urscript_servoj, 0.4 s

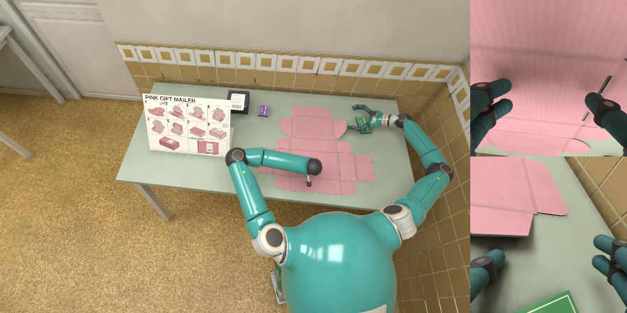R joints 74 82 -42 69 142 -48 -7, 696 -366 37, 59 66 -46, 80 -42 42, 90, tips 0 -54 145, 12 53 147, -12 53 147. L joints 127 45 -79 127 70 -84 9, 444 -31 35, 43 -17 -89, 25 97 -6, 74, tips 0 46 146, 12 -45 147, -12 -45 147. Torso joints 313. Base. Camera -104 355 1174, 51 -5 -86, -15 -99 -3
servoj([1.2893, 1.4278, -0.7324, 1.1993, 2.4813, -0.8321, -0.1233]) # right
rq_move(74) # right
set_thumb([0.000, -0.054, 0.145]) # right
set_index([0.012, 0.053, 0.147]) # right
set_middle([-0.012, 0.053, 0.147]) # right
servoj([2.2107, 0.7837, -1.3746, 2.2098, 1.2242, -1.4628, 0.1489]) # left
rq_move(105) # left
set_thumb([0.000, 0.046, 0.146]) # left
set_index([0.012, -0.045, 0.147]) # left
set_middle([-0.012, -0.045, 0.147]) # left
set_torso([0.313])
set_base([0.000, 0.000, 0.0000])

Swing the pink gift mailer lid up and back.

servoj([1.2852, 1.4342, -0.7311, 1.2105, 2.4827, -0.8277, -0.1192]) # right
set_thumb([0.000, -0.054, 0.146]) # right
servoj([2.2089, 0.7831, -1.3759, 2.2102, 1.2216, -1.4623, 0.1498]) # left
rq_move(103) # left
set_index([0.012, -0.046, 0.147]) # left
set_middle([-0.012, -0.046, 0.147]) # left
